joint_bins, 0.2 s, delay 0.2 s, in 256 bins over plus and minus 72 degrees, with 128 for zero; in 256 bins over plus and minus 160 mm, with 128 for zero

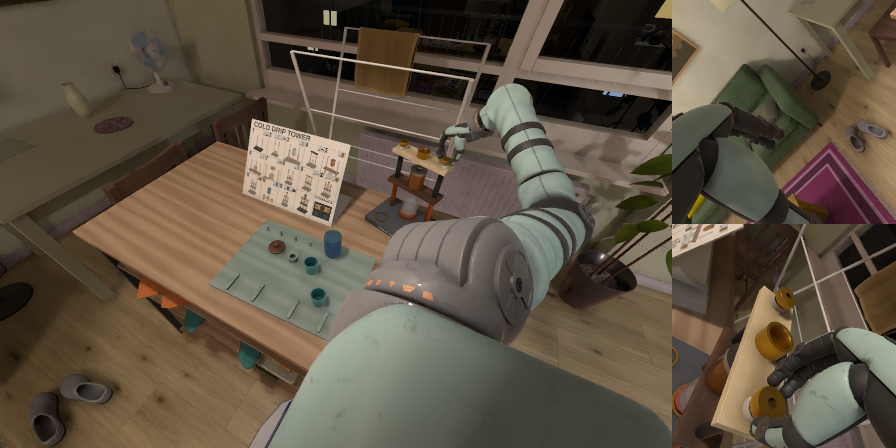R joints -41 56 71 72 101 -87 1, 54 -794 285, 1 0 -100, 80 -60 0, 27, tips 13 18 104, 20 56 105, 5 57 105. L joints 81 86 -47 106 118 -103 73, 460 317 528, 0 0 -100, -100 0 0, 81, tips 13 10 103, 18 -89 104, 3 -90 105. Torso joints 425. Base. Head -63 46. Camera 28 -74 699, 31 -62 -72, -89 -46 0

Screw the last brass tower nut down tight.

124 130 121 140 105 124 184 74 128 128 128 128 130 128 128 128 128 128 128 128 128 128 128 128 255 128 128 128 128 128 128 128 128 128 128 128 128 128 128 128
